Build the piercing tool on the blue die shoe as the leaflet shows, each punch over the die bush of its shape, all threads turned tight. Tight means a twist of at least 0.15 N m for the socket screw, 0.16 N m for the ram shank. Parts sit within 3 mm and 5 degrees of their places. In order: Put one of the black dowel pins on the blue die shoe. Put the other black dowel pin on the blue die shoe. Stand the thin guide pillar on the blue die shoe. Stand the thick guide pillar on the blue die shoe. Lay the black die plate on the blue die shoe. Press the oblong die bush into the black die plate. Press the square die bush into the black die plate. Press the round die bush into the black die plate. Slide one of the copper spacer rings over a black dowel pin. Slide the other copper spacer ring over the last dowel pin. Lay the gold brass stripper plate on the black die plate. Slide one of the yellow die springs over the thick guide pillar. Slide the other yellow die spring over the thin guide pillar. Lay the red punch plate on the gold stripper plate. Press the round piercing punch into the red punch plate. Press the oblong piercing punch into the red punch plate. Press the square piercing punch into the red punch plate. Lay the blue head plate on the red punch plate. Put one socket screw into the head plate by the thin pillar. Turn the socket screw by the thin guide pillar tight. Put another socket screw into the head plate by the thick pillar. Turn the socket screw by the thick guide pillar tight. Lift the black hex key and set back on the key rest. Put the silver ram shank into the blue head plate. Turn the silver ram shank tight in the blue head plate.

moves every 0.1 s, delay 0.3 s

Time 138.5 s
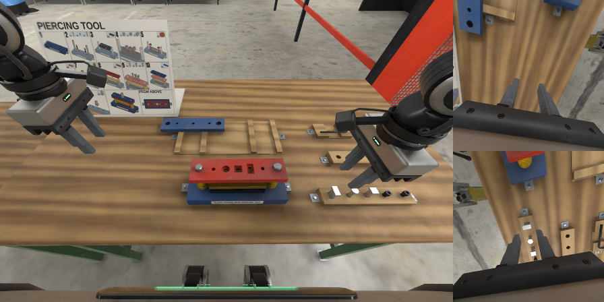C551 R570580295499600500498500600033e628516256 L429570311500600500501500400038e377516260 E500552

R506512500500500499497
R502507500
hold
R500501501
hold
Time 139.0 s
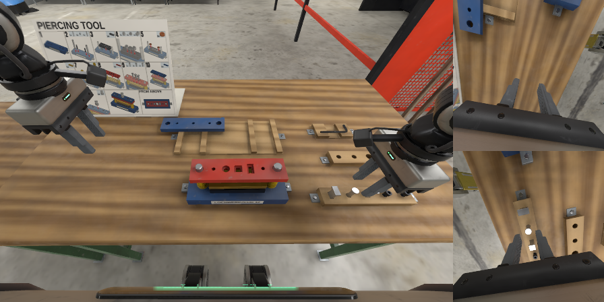C551 R580587295500600500498500600030e631525245 L429570311500600500501500400038e378516260 E500552

hold
hold
R499507499
R499514499
R500515499499500500500
R500512500
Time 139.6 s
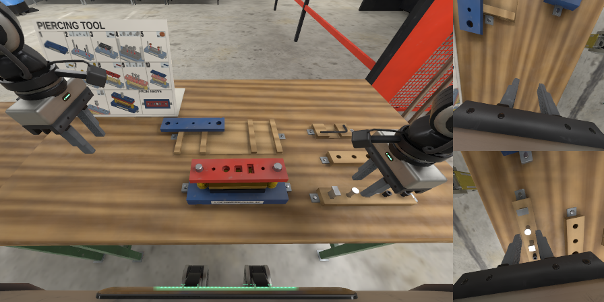C551 R580588295500600500498500600030e631525245 L429570311500600500501500400038e378516260 E500552

R500507500
hold
hold
R500500500500500500470
hold
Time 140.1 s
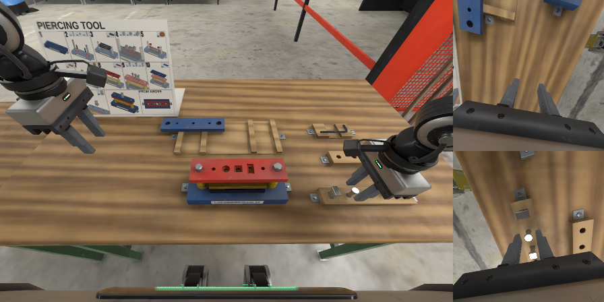C551 R579594295500600500498500600030e631525247 L429570311500600500501500400038e378516260 E500552

hold
hold
R500498500
R500490500
R498480500
R490470501
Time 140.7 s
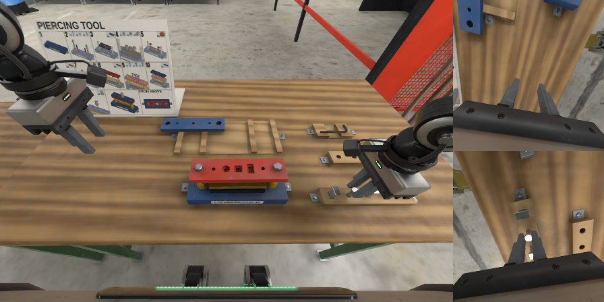C551 R579594295500600500498500600015e631525247 L429570311500600500501500400038e378516260 E500552

R480464502
R468465503
R459470503e487475540
R454476503
R452480504
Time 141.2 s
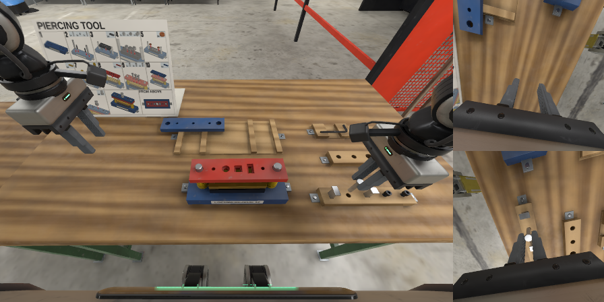C551 R575582295500600500499500600015e630522249 L429570311500600500501500400038e377516261 E500552

R451483505
R450485504
R449487504e460475540
R448489504e456478537
R448490505e454481532
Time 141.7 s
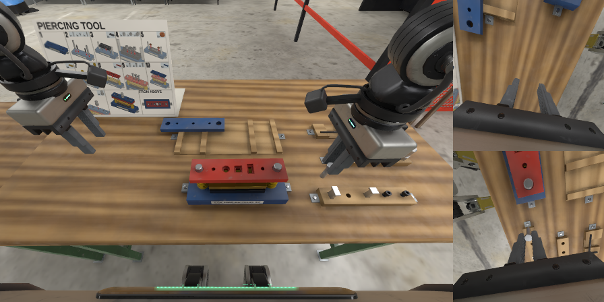C551 R551569297500600500498500600015e619508273 L429570311500600500501500400038e378516261 E500552

R449491505e452485528
R449493505e452488524
R450496504e452491521
R456499503
R464501503
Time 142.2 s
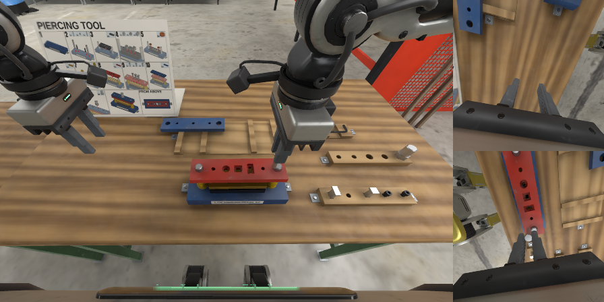C552 R524563299500600499499501600015e594496292 L429570311500600500501500400038e378516260 E500552

R476505502
R487507502
R495506501
R499504500
R500502500
